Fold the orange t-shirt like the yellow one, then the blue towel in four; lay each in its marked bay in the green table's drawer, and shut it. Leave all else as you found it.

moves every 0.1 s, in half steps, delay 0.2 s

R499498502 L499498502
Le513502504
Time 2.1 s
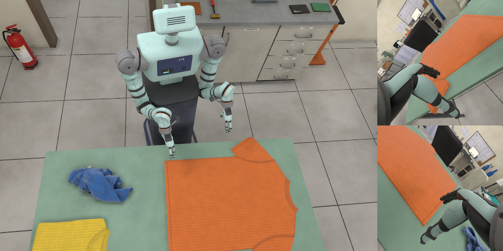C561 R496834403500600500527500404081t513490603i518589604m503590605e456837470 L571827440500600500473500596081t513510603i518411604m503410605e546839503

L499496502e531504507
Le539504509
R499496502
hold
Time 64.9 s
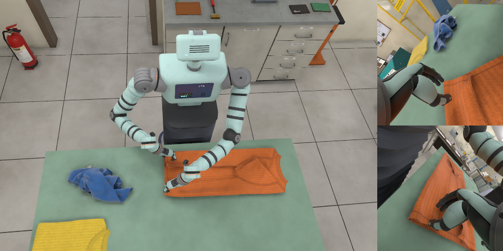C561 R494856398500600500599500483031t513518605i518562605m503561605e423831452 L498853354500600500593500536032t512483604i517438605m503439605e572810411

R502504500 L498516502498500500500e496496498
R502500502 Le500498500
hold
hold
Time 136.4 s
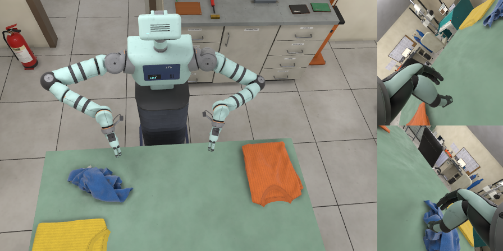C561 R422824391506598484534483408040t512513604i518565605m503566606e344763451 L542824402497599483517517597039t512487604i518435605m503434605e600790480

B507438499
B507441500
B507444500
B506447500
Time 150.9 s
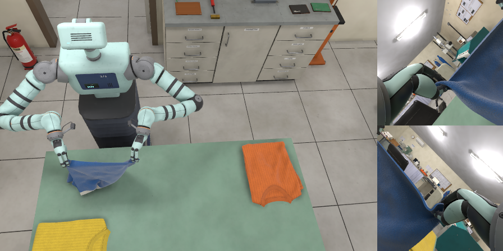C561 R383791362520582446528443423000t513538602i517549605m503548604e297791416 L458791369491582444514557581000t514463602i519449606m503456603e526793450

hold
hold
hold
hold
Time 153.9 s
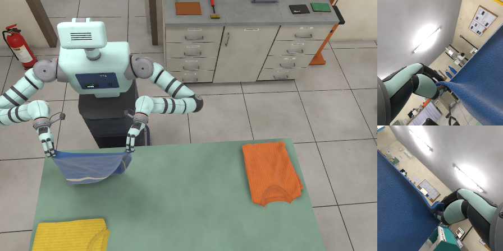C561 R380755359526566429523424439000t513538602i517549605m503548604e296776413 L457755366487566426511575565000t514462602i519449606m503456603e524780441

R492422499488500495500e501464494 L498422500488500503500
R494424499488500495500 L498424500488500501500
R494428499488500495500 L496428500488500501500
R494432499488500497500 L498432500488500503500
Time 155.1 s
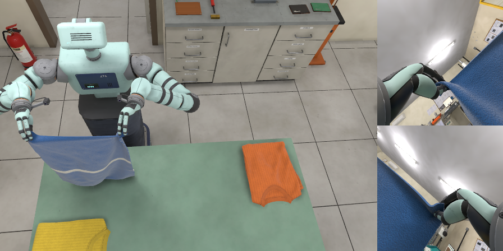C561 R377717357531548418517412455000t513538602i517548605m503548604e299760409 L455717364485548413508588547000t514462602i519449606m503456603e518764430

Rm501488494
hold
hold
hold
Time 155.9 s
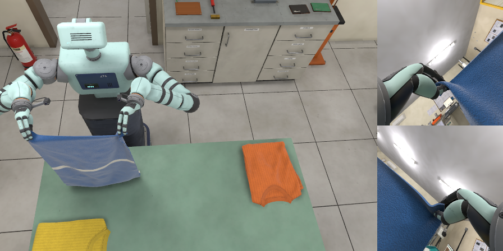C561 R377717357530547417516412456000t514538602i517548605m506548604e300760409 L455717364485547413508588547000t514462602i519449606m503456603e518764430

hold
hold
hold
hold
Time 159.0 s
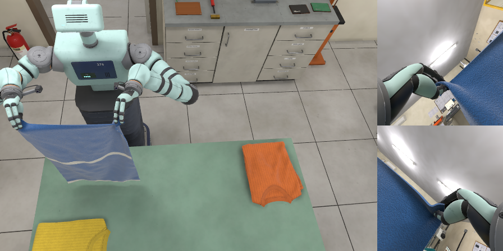C561 R377696357530547417516412456000t514538602i517548605m506548604e304745409 L455696364485547413509588546000t514462602i519449606m503456603e515747431

R500458502e508470501 L500458504e494466501
R500462504e506474501 L500462504e496470502
R500472502e506482501 L500472502e496478502
R500486502e506498499 L500486502e496492500
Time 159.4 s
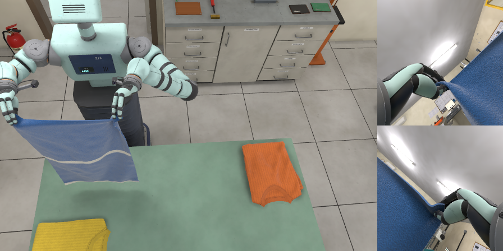C561 R377688357530547417516412456000t514538602i517548605m506548604e305738409 L455688364485547413509588546000t514462602i519449606m503456603e514739431

Re504506498 Le496502498
hold
R498494502 L502494502
hold
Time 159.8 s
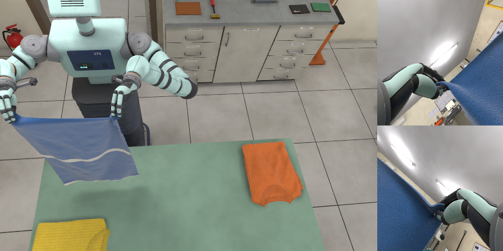C561 R377687357530547417516412456000t514538602i517548605m506548604e306738409 L455687364485547413509588546000t514462602i519449606m503456603e514739431

hold
hold
B499505500
B496516499
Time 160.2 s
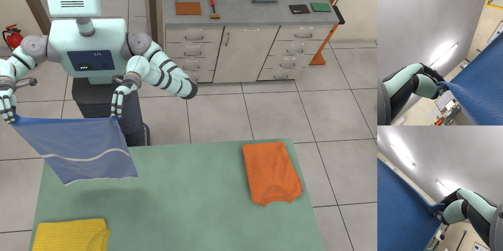C561 R377687357530547417516412456000t514538602i517548605m506548604e306738409 L455687364485547413509588546000t514462602i519449606m503456603e514739431

B494528499
B492539499
B489548498
B487555498
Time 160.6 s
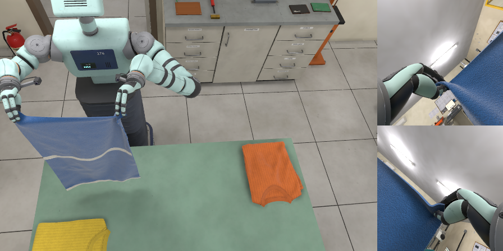C561 R386687360530547417515412456000t514538602i517548605m506548604e318737412 L464686367485547413509588546000t514462602i519449606m503456603e525739435

B487559498
B487561498
B487560498
B487556498
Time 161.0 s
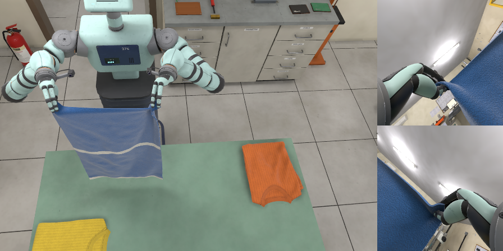C561 R413686370529547417516412456000t514538602i517548605m506548604e342738422 L491687376484547413509588546000t514462602i519449606m503456603e550739442

B489550499
B491543499
B493533499
B495521499
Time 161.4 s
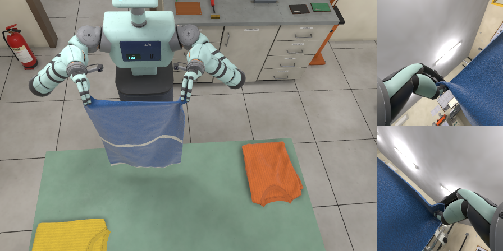C561 R435686377529547417516412456000t514538602i517548605m506548604e364738429 L514687382484547413509588546000t514462602i519449606m503456603e571739449

B498509500
hold
hold
hold
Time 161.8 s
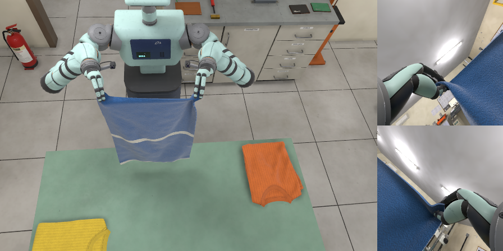C561 R440687378529547417515412456000t514538602i517548605m506548604e368738432 L518687384484547413509588546000t514462602i519449606m503456603e576738450

hold
hold
hold
hold
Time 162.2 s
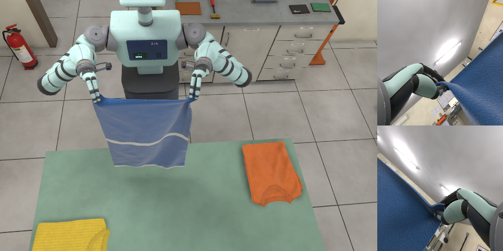C561 R439687378529547417515412456000t514538602i517548605m506548604e369738431 L517687384484547413509588546000t514462602i519449606m503456603e577739450

hold
hold
hold
hold
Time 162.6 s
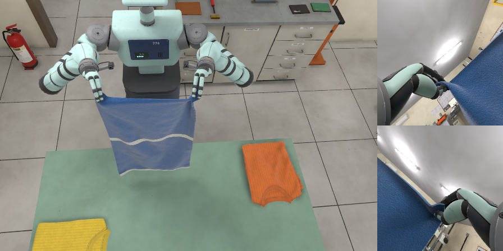C561 R439687378529547417515412456000t514538602i517548605m506548604e369738431 L518687384484547413509588546000t514462602i519449606m503456603e577739450

hold
hold
hold
hold
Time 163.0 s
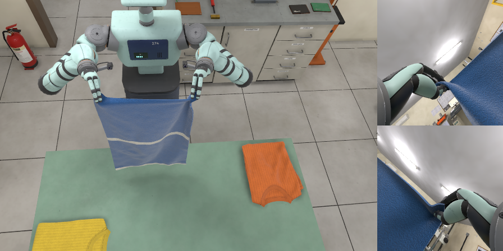C561 R439687378529547417515412456000t514538602i517548605m506548604e369738431 L517687384484547413509588546000t514462602i519449606m503456603e577738450

hold
hold
hold
hold
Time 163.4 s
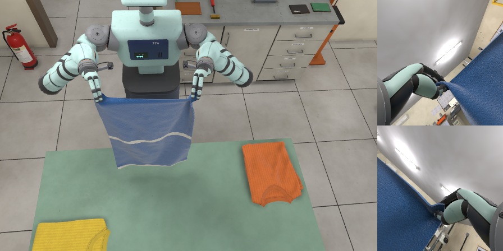C561 R439687378529547417515412456000t514538602i517548605m506548604e369738431 L517687384484547413509588546000t514462602i519449606m503456603e577738450

hold
hold
hold
hold
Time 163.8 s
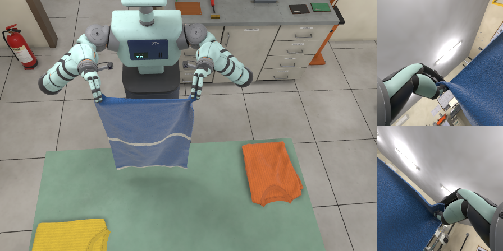C561 R439687378529547417515412456000t514538602i517548605m506548604e369738431 L517687384484547413509588546000t514462602i519449606m503456603e577738450

hold
hold
hold
hold
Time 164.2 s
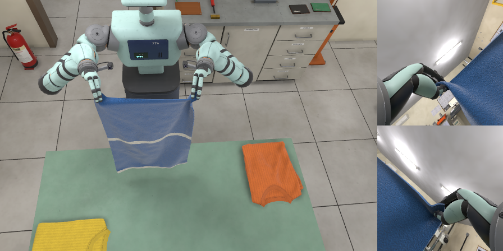C561 R439687378529547417515412456000t514538602i517548605m506548604e369738431 L517687384484547413509588546000t514462602i519449606m503456603e577738450

hold
hold
hold
hold
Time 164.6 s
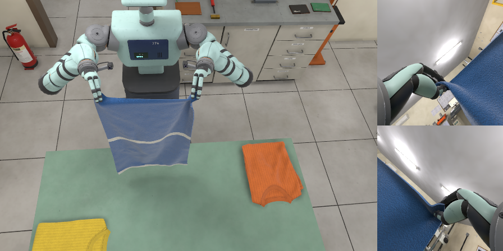C561 R439687378529547417515412456000t514538602i517548605m506548604e369738431 L517687384484547413509588546000t514462602i519449606m503456603e577738450

hold
hold
hold
hold
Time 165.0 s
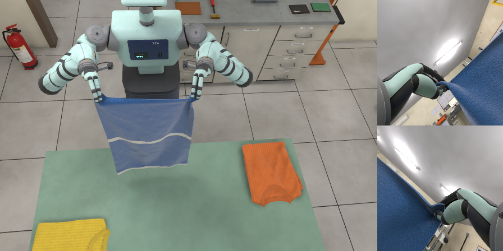C561 R439687378529547417515412456000t514538602i517548605m506548604e369738431 L517687384484547413509588546000t514462602i519449606m503456603e577738450

hold
hold
hold
hold
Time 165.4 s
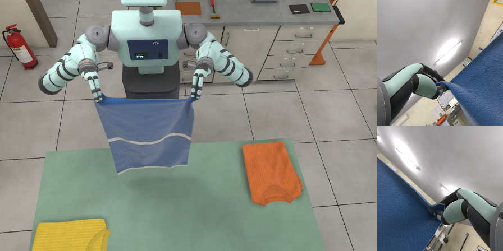C561 R439687378529547417515412456000t514538602i517548605m506548604e369738431 L517687384484547413509588546000t514462602i519449606m503456603e577738450

hold
hold
hold
hold
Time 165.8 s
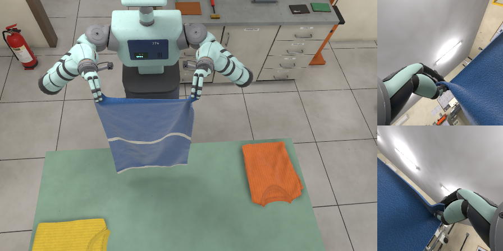C561 R439687378529547417515412456000t514538602i517548605m506548604e369738431 L517687384484547413509588546000t514462602i519449606m503456603e577738450

R501496514502500500500 L501498514502500500500
R502496524504500502500 L504498526504500498500
R503496532506500502500 L505496533506500498500
R505498539508500503500 L505496539508498499500
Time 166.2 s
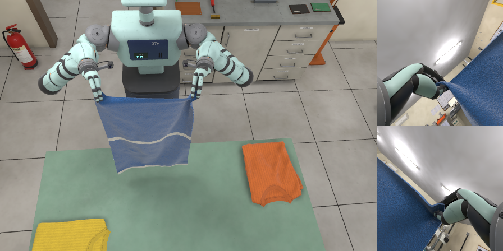C561 R439687380529548417516412454000t514538602i517548605m506548604e369737431 L518687386484548414510588547000t514462602i519449606m503456603e578738451

R503498540508498503500 L505498543508498499500
R503500542508498503500 L504500545508500499500
R502502544510500505500 L504500545510500499500
R500502546510500505500 L502502546512498499500
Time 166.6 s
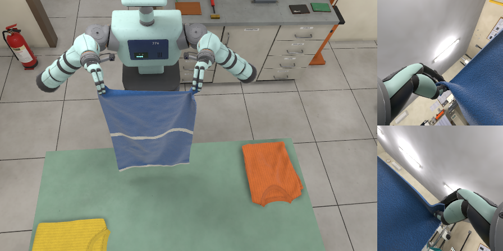C561 R440687388529554421518416449000t514538602i517548605m506548604e368733431 L519687395485553417510585552000t514462602i519449606m503456603e581734455

R500502546510498503500 L502502548512498497500
R498502548512498503500 L500502550510500497500
R496504548512500505500 L498504550510500499500
R494506546510500505500 L496506548512500499500
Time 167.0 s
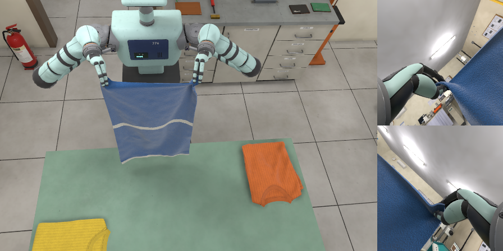C561 R441689398528560425520420443000t514538602i517548605m506548604e366727433 L519689405486560421511580559000t514462602i519449606m503456603e585728459

R495508542510500503500 L496508544512500497500
R495510540510500503500 L495508542510500497500
R495510538510500505500 L495510538510500499500
R495510534510500503500 L497510534510500499500e509484517
